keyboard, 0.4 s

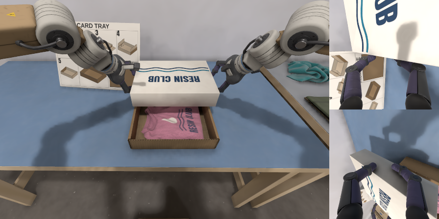R 194 324 482, -25 76 59, 0 61 -79, 35, tips 0 -26 146, 0 25 146. L -125 321 482, 25 76 60, -1 62 -78, 40, tips 0 28 146, 0 -28 146. Base. Head 0 45. Camera 1245, 0 71 70, 100 0 0

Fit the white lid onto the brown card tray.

R> a1 r1 s1 z2 L> a1 r1 s1 x1
